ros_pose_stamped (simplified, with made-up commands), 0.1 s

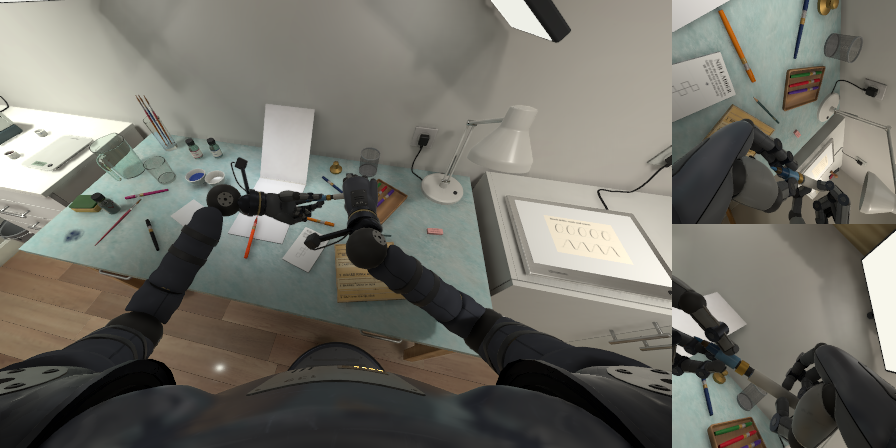R 517 -45 263, 64 -10 -76, 77 12 63, 3, tips 18 34 106, 18 58 108, 7 45 63, -10 43 56, -21 40 52. L 511 47 252, 3 -98 17, -34 15 93, 5, tips 15 -33 124, 24 -53 126, 6 -54 125, -10 -40 61, -20 -36 57. Base. Head 0 55. Camera 122 0 700, 57 0 -82, 0 -100 0
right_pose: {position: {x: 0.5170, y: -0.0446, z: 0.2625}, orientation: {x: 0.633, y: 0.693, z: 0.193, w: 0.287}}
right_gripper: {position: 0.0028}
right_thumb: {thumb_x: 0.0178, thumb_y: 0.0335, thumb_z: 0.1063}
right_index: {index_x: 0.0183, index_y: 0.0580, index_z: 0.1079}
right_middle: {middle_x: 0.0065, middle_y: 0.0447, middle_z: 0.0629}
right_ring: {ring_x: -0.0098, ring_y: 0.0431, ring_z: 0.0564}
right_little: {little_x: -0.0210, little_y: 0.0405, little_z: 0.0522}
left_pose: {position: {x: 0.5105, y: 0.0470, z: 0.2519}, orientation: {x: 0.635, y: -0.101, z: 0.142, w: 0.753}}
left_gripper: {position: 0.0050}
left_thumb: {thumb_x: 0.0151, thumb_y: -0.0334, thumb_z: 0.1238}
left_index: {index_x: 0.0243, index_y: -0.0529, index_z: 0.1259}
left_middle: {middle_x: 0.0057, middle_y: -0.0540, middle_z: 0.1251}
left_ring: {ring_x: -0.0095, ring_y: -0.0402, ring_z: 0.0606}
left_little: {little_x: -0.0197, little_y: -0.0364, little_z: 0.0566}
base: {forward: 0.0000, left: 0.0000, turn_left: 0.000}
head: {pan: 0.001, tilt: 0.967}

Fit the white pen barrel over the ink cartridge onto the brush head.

right_pose: {position: {x: 0.5182, y: -0.0435, z: 0.2634}, orientation: {x: 0.633, y: 0.693, z: 0.193, w: 0.287}}
right_gripper: {position: 0.0000}
right_thumb: {thumb_x: 0.0181, thumb_y: 0.0391, thumb_z: 0.1037}
right_index: {index_x: 0.0194, index_y: 0.0516, index_z: 0.1047}
right_middle: {middle_x: 0.0065, middle_y: 0.0447, middle_z: 0.0628}
right_ring: {ring_x: -0.0100, ring_y: 0.0430, ring_z: 0.0559}
right_little: {little_x: -0.0209, little_y: 0.0412, little_z: 0.0519}
left_pose: {position: {x: 0.5105, y: 0.0470, z: 0.2520}, orientation: {x: 0.635, y: -0.101, z: 0.142, w: 0.753}}
left_gripper: {position: 0.0000}
left_thumb: {thumb_x: 0.0161, thumb_y: -0.0476, thumb_z: 0.1191}
left_index: {index_x: 0.0218, index_y: -0.0447, index_z: 0.1225}
left_middle: {middle_x: 0.0054, middle_y: -0.0463, middle_z: 0.1212}
left_ring: {ring_x: -0.0097, ring_y: -0.0404, ring_z: 0.0607}
left_little: {little_x: -0.0191, little_y: -0.0364, little_z: 0.0568}
